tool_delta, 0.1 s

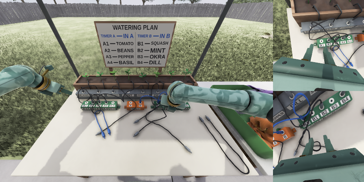R 190 449 328, 9 95 31, 96 1 -29, 34. L -420 380 398, 16 87 47, 94 1 -34, 34. Base. Head 0 43. Camera 574, 0 68 73, 100 0 0

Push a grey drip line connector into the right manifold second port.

R470474491497475515500 L500500500 B500500500
